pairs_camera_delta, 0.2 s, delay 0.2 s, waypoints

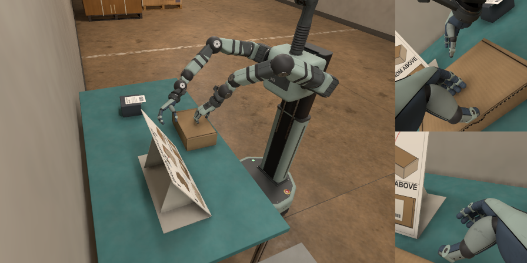R -149 -52 1267, 19 98 -6, -96 17 -21, 54, tips 13 1 104, 17 68 106, 3 68 105, -10 68 102. L 22 -72 1304, -10 60 80, 92 -25 30, 41, tips 13 -12 105, 18 -65 105, 3 -67 105, -10 -70 102. Base. Camera 854, 5 -78 -63

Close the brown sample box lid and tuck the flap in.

R: position x=-27 y=-53 z=+17 rotation rx=+0.7 ry=-3.9 rz=+6.6 grip=-8 thumb thumb_x=-1 thumb_y=+9 thumb_z=+1 index index_x=+0 index_y=+0 index_z=+0 middle middle_x=+0 middle_y=+0 middle_z=+0 ring ring_x=+0 ring_y=+0 ring_z=+0 | L: position x=+1 y=-3 z=-2 rotation rx=+0.9 ry=+1.1 rz=-1.3 grip=+8 thumb thumb_x=+0 thumb_y=+4 thumb_z=+0 index index_x=+0 index_y=-6 index_z=+0 middle middle_x=+0 middle_y=-2 middle_z=+0 ring ring_x=+0 ring_y=-1 ring_z=+0 | base forward=+0 left=+0 turn_left=+0.0
